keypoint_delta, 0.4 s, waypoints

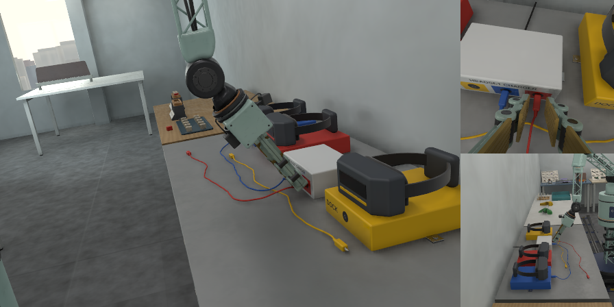R 110 376 912, 53 84 12, 22 0 -98, 30. Camera 430, -4 30 95, 99 14 0

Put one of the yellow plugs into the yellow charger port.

R476458505479512503493507507
